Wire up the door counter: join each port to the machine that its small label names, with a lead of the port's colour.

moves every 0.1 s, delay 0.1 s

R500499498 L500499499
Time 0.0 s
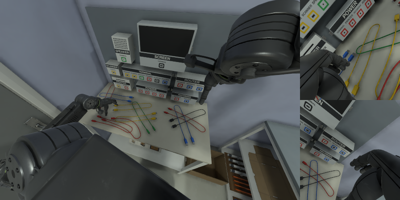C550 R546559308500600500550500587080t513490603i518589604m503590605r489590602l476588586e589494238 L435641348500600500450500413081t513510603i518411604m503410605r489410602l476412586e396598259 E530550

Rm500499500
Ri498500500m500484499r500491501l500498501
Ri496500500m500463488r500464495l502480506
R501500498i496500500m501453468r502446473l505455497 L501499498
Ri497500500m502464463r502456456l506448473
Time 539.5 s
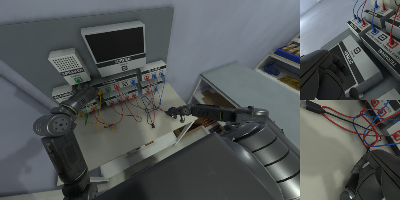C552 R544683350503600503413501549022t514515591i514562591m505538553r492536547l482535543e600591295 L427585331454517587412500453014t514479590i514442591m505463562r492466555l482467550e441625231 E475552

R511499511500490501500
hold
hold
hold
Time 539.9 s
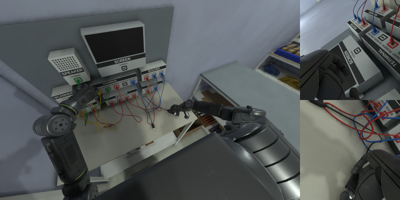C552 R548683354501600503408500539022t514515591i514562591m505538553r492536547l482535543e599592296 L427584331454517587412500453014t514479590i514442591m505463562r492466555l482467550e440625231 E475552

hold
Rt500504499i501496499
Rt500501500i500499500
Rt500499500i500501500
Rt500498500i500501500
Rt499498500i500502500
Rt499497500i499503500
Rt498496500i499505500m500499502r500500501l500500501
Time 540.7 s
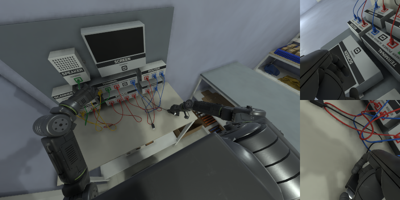C552 R548683354501600503408500539025t514513591i514564591m505538553r492536547l482535543e599592296 L427584331454517587412500453014t514479590i514442591m505463562r492466555l482467550e440626231 E475552

Rt500497500i499506500m500499504l500499503
Rt499498500m500500505r500498505l501498504
Rt500498500m500500505r500499503l500499503
Rm500500505r500497504
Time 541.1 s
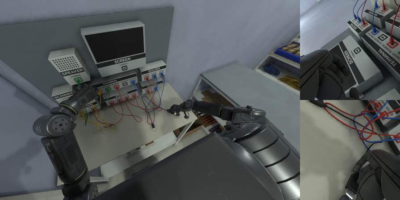C552 R548683354501600503408500539030t512510591i513569591m505537557r492536549l482534546e599592296 L427584331454517587412500453014t514479590i514442591m505463562r492466555l482467550e440626231 E475552

Rt501499500m500499504r500498503l500500501
R499497498501500500500i500499500l500500501
R498488498r500501503l501499503
R494479496503500499500
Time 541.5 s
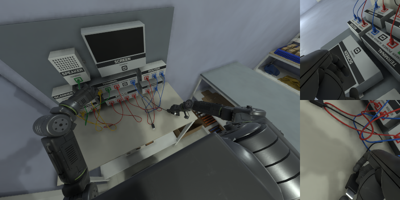C552 R548682354502600503408500539031t513509591i513570591m505537562r492533554l482534548e599592296 L427584331454517587412500453014t514479590i514442591m505463562r492466555l482467550e440625231 E475552

R485477490506499497500t500501500i500499500
R476481483510499496500
R467485476511499496500
R459487472512502497500e502521476
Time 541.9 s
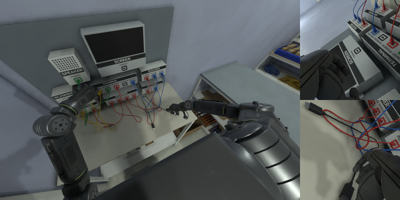C552 R544676351505599510408501538030t513510591i513569591m505536562r492534556l482533550e602586297 L427584330454517587412500453014t514479590i514442591m505463562r492466555l482467550e440626231 E475552

R457488471511507497500e496540462
R462492474508516499500e489548456
R469496478502524502500e482548457
R473501480496529505500
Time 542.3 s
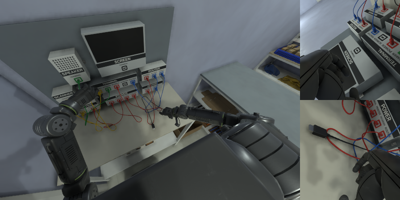C552 R530672342509597521410499544030t513510591i513569591m505536562r492534556l482533550e602596287 L427585331454517587412500453014t514479590i514442591m505463562r492466555l482467550e440626231 E475552

R475504481493531506500
R475504481493531507500
R476504481493531507500
R478503482494527506500
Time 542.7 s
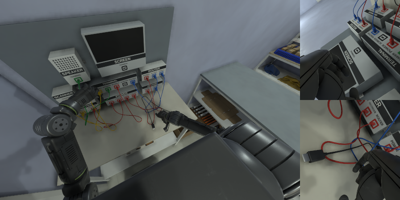C552 R521673335508599511432498573030t513510591i513569591m505536562r492534556l482533550e593611273 L427585331454517587412500453014t514479590i514442591m505463562r492466555l482467550e440625231 E475552

R482503484494523505500
R487502489496515503500
hold
hold
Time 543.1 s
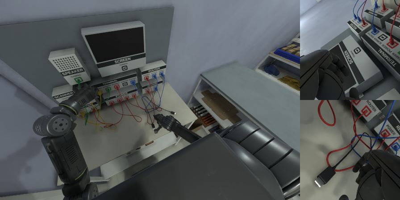C552 R514674330503600502457500590030t513510591i513569591m505536562r492534556l482533550e582620263 L427584331454517587412500453014t514479590i514442591m505463562r492466555l482467550e441626232 E475552

hold
R497502497503503498500
R493504495505506496500
R490506492507509493500
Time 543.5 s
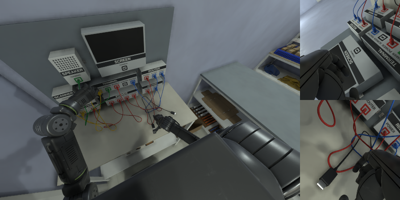C552 R513675330504600502459500591030t513510591i513569591m505536562r492534556l482533550e580621261 L427585331454517587412500453014t514479590i514442591m505463562r492466555l482467550e440625231 E475552

R488507492508511492500
R489507492507511492500
R490507494506509493500
R494508495504506495500
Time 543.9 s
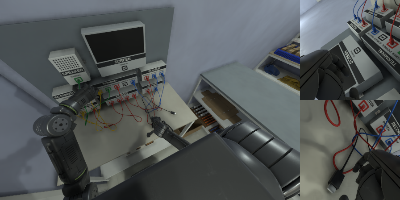C552 R510677328513599509470495595030t513510591i513569591m505536562r492534556l482533550e570625255 L427585331454517587412500453014t514479590i514442591m505463562r492466555l482467550e441626232 E475552

R496509497503503498500
R499510498
R500509499
R500506499
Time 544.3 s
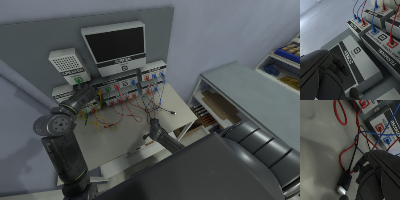C552 R508680327518598512475492597030t513510591i513569591m505536562r492534556l482533550e565626252 L427585331454517587412500453014t514479590i514442591m505463562r492466555l482467550e441625232 E475552

hold
hold
hold
Ri500500501
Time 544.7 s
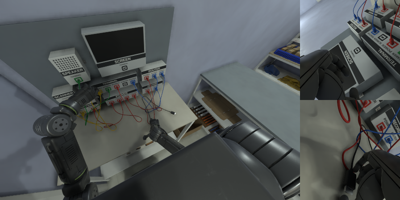C552 R508682327517598513475492597030t513510591i513569591m505536562r492534556l482533550e565626252 L427585331454517587412500453014t514479590i514442591m505463562r492466555l482467550e441626232 E475552

hold
hold
hold
hold
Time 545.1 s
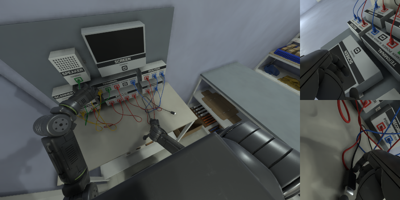C552 R508682327517598512475492597030t513510591i513569592m505536562r492534556l482533550e565626252 L427585331454517587412500453014t514479590i514442591m505463562r492466555l482467550e441625232 E475552

Rt501504500i501496500
Rt501505500i501495500
Rt501506500i501495500
Rt500499500i501495500
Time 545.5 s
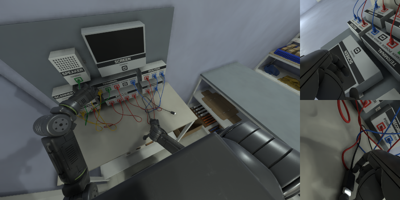C552 R508682327517598512475492597026t513512591i513566592m505536562r492534556l482533550e565626252 L427585331454517587412500453014t514479590i514442591m505463562r492466555l482467550e441625232 E475552

Ri500497500
Rt500501499i500497499r500500499l500500499
Rt500505499i500496498m500500498r500500497l500500498
Rt500506499m500500497
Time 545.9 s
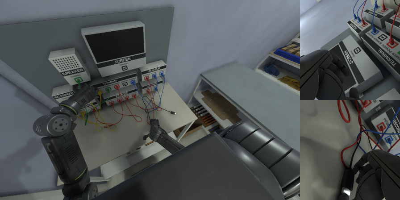C552 R508682327517598512475492597025t513512591i514563592m505536562r492534556l482533550e565626252 L427585331454517587412500453014t514479590i514442591m505463562r492466555l482467550e441625232 E475552

Rt500506499i501495499l501500498
Rm500500497r500500498l501500498
Rm500500497r500500498
Rr500500498l500500498
